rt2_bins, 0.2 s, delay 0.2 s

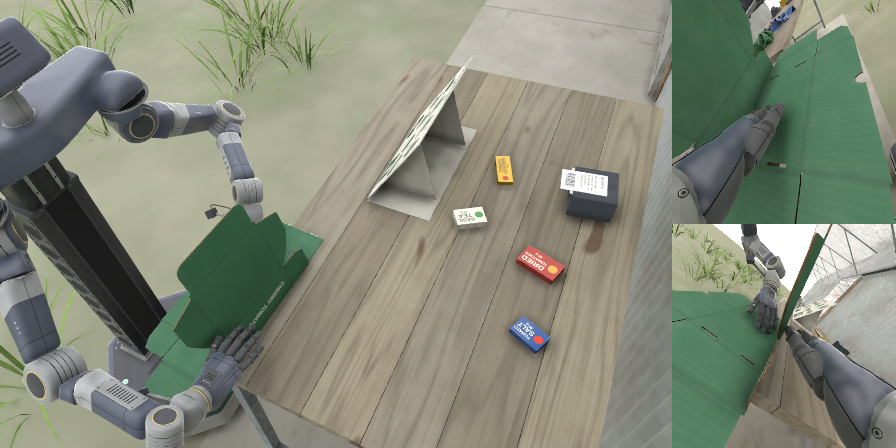R 545 -152 860, -1 39 -92, -3 92 39, 28, tips 55 105 72, 27 144 97, 4 154 102, -17 145 98, -39 121 88. L 416 113 797, 6 -9 -99, -48 87 -11, 31, tips 55 -104 74, 27 -145 95, 6 -154 100, -18 -144 99, -40 -123 85. Base. Camera 1052 -436 1922, -35 54 -76, 89 45 -9

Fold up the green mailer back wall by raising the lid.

0 120 127 125 124 128 128 173 128 127 129 128 128 128 128 128 128 128 128 128 128 128 128 128 128 128 128 128 128 212 128 128 128 128 128 128 128 128 128 128 128 128 128 128 128 128 128 128
